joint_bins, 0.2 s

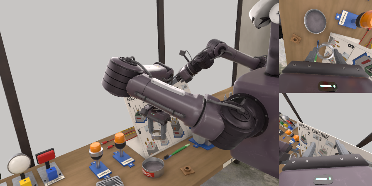R joints 87 47 -62 116 -67 -20 -62, 566 -54 289, 68 45 -58, 55 -83 0, 69. L joints 122 37 -115 114 -72 17 83, 453 134 129, 8 -3 -100, 99 14 7, 58. Torso joints 663. Base. Camera -197 699 618, 76 -56 -33, -61 -79 -6

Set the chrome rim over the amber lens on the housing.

128 128 128 128 128 128 128 159 144 134 113 113 127 140 127 121 128 128 128 128
